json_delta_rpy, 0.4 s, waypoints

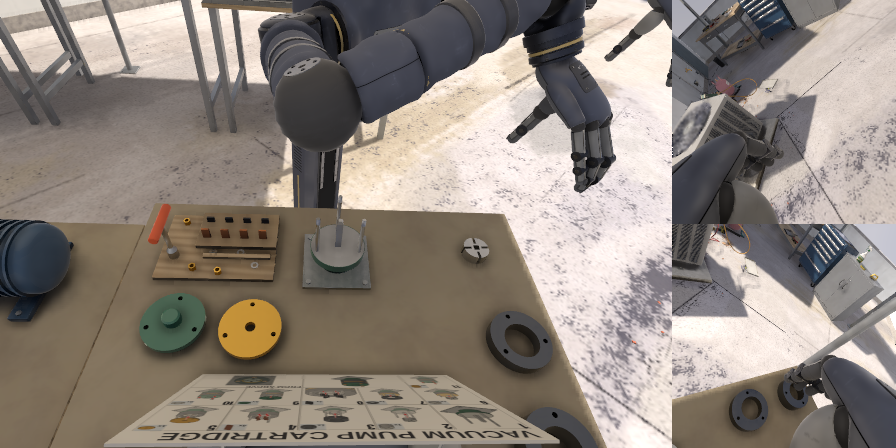R 513 -84 1175, -1 0 -100, 100 0 -1, 96, tips 15 -12 123, 21 106 124, 4 106 125, -13 107 122, -28 104 102. L 489 313 1193, -1 0 -100, -100 0 1, 96, tips 15 12 123, 21 -106 124, 4 -106 125, -13 -107 122, -28 -104 102. Base. Camera 622 -616 1490, -47 47 -75, 65 76 6

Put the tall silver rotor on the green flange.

{"right": {"position": {"x": -3.5, "y": -0.2, "z": 1.7}, "rotation": {"roll": 0.0, "pitch": -0.3, "yaw": 0.0}}, "left": {"position": {"x": -3.6, "y": -0.2, "z": 1.8}, "rotation": {"roll": 0.0, "pitch": -0.3, "yaw": 0.0}}, "base": {"forward": -1.6, "left": 0.0, "turn_left": -2.9}}
